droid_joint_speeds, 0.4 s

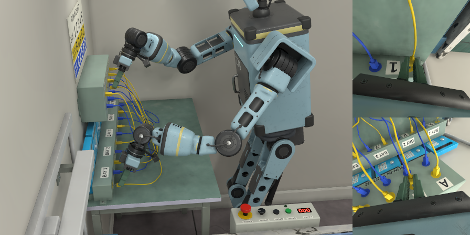R joints 75 -11 -30 66 24 -94 43, 619 48 328, 46 28 -84, -1 95 31, 11. L joints 44 21 -24 73 13 -76 14, 605 333 49, 45 18 -87, -1 98 20, 11. Torso joints 511. Base. Camera 489 1644 982, -6 -89 -46, -100 8 -2

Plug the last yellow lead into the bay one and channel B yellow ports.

[0.05, -0.02, 0.01, -0.12, 0.00, 0.06, -0.03, 1.00, 0.05, -0.02, 0.00, -0.08, 0.00, 0.03, -0.02, 1.00, 0.000, 0.000, 0.000, 0.000]
